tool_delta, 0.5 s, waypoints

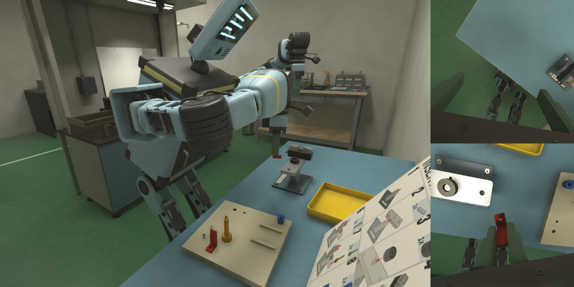R 182 271 660, -1 100 0, -22 0 -98, 15. L 348 139 1002, 0 100 1, -17 1 -99, 110. Base. Camera 434, -1 34 94, 100 4 0

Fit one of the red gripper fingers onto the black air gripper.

R601385465500500542494 L500500500 B500500500
